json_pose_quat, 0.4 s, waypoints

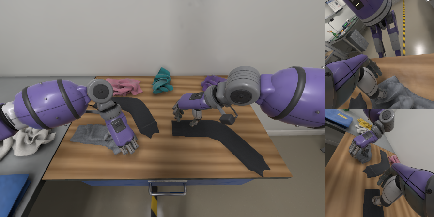R 436 -83 914, 1 1 -100, 49 87 1, 35, tips 15 22 125, 21 71 125, 4 71 125, -13 72 121. L 378 149 839, 9 8 -99, 79 60 12, 42, tips 15 -18 125, 21 -75 125, 4 -75 125, -13 -76 122. Base. Head 0 50. Camera 166 0 1303, 64 0 -77, 0 -100 0
{"right": {"position": [0.436, -0.083, 0.914], "rotation": [0.002, 0.253, 0.967, 0.004], "gripper": 0.035, "thumb": [0.015, 0.022, 0.125], "index": [0.021, 0.071, 0.125], "middle": [0.004, 0.071, 0.125], "ring": [-0.013, 0.072, 0.121]}, "left": {"position": [0.378, 0.149, 0.839], "rotation": [0.024, 0.442, 0.895, 0.055], "gripper": 0.042, "thumb": [0.015, -0.018, 0.125], "index": [0.021, -0.075, 0.125], "middle": [0.004, -0.075, 0.125], "ring": [-0.013, -0.076, 0.122]}, "base": [0.000, 0.000, 0.000], "head": [-0.001, 0.871]}

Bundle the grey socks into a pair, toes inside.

{"left": {"position": [0.378, 0.149, 0.817], "rotation": [0.026, 0.441, 0.895, 0.054], "gripper": 0.041}, "head": [-0.002, 0.868]}
